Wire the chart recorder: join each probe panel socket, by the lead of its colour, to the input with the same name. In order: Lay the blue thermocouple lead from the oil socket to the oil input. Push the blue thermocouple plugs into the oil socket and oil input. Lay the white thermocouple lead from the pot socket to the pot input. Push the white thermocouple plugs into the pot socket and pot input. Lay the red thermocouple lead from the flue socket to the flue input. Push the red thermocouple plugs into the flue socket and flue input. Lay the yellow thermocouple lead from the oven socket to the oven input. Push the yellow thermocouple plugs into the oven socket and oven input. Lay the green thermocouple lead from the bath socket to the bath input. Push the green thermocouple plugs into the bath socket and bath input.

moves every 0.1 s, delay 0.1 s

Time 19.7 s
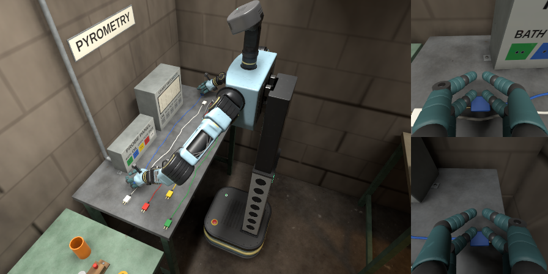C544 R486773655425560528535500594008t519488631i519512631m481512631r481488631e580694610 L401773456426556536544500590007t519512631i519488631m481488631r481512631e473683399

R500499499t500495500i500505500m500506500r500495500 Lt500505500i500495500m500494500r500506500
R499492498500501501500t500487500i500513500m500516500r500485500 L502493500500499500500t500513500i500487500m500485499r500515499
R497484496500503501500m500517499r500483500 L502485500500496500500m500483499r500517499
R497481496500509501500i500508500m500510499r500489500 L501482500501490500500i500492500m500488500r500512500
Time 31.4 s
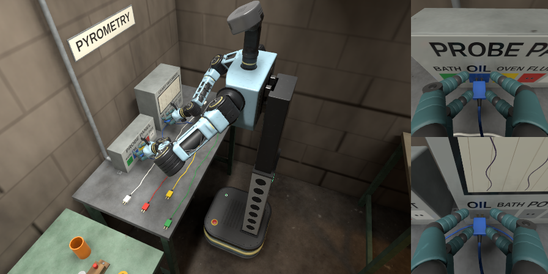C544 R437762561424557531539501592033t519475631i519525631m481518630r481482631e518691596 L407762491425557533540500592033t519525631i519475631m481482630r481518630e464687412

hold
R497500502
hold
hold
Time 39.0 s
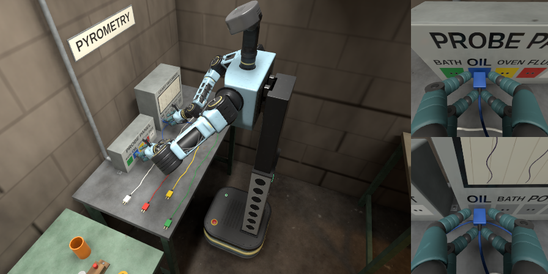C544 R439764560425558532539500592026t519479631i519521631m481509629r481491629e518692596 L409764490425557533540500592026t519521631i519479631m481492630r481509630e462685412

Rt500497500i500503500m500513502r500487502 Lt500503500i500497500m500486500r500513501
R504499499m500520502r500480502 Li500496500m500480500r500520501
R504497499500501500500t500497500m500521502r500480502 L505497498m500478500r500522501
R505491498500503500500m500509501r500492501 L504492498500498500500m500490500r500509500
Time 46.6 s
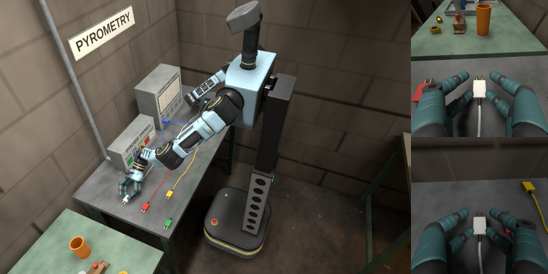C544 R493774624534558574591500458033t519475631i519524631m481518631r481483631e535701602 L400774432462557428411500546033t519524631i519475631m481483630r481518630e463697427

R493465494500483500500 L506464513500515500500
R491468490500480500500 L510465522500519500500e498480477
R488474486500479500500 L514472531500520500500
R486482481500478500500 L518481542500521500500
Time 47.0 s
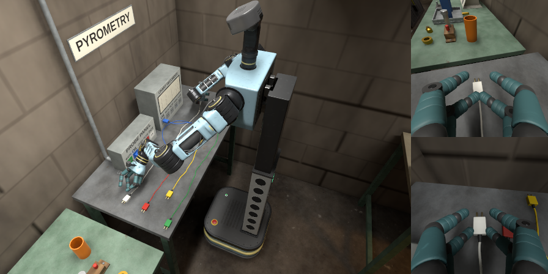C544 R489763621517559579598500478033t519475631i519524631m481518631r481483631e540696608 L402763438449558436422500562033t519524631i519475631m481495626r481506626e463691418

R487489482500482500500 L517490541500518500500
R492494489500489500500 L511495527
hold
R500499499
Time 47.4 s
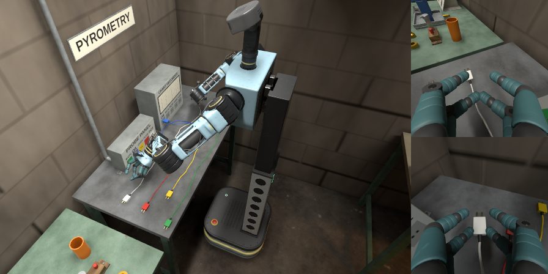C544 R485759616502559581600500498033t519475631i519524631m481518631r481483631e541693610 L406759450438558447435500576033t519524631i519475631m481495626r481506626e462689417

L501500500
Li500501500m500503499r500498499
R501499500 L501499500t500503500i500498500m500477505r500522505
L502498500
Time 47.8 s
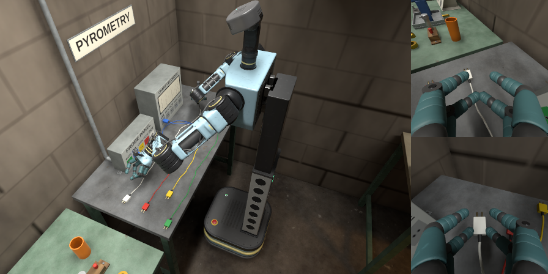C544 R485759616502559581600500498033t519475631i519524631m481518631r481483631e541693610 L406759450438558447435500576033t519524631i519475631m481494626r481507627e462689417

L499500496500498500500
L496504489500495500500r500508501
L492509480500490500500m500497500r500502500
L489512473500487500500
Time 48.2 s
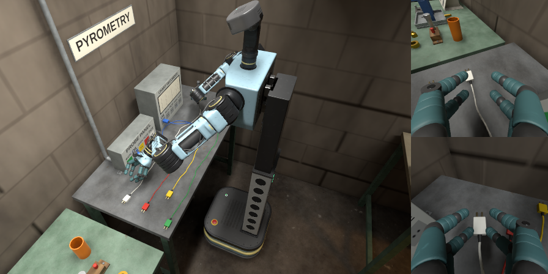C544 R485759616502559581600500498033t519475631i519524631m481518631r481483631e541693610 L405760448440558445432500573037t519527631i519473631m481473631r481527631e462689417

L487513470500484500500
L486513469500484500500
L488511473500485500500
L491509478499489500500
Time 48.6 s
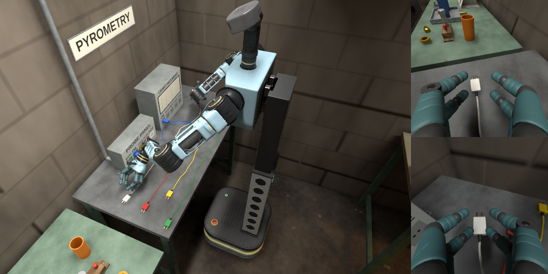C544 R485759616502559581600500498033t519475631i519524631m481518631r481483631e541693610 L400765438451558434420500560037t519527631i519473631m481472631r481527631e462691419

L495505485500493501500
L498502493500497501500
hold
hold
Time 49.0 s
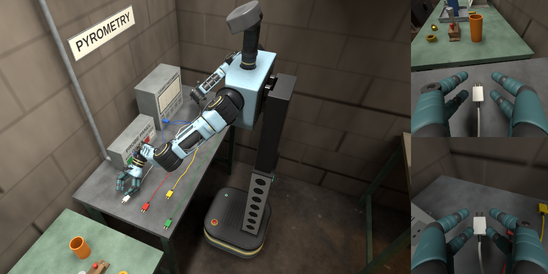C544 R485759616502559581600500498033t519475631i519524631m481518631r481483631e541693610 L398767433457557430415500553037t519527631i519473631m481472631r481527631e462692421

L502505499500498500500t500498500i500502500m500502500r500498500
L503511499500497500500t500496499i500506499m500506499r500494499
L503516499500497499500t500485496i500523493m500523493r500477493
L502518500500498500500t500495499i500508499m500508499r500492499
L502516500t500503502i500494502m500495502r500505502
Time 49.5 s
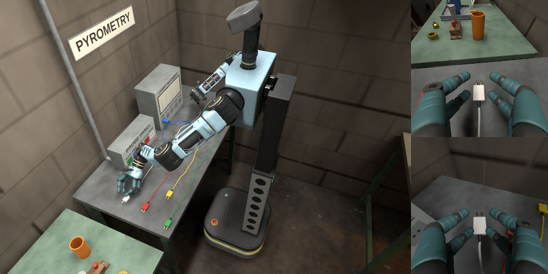C544 R485759616502559581600500498033t519475631i519524631m481518631r481483631e541693610 L399770433459557429414500550024t519521630i519481629m481480629r481519629e462694424

L502513500500499500500
L502507500t500505501
L501503499
Lr500502500
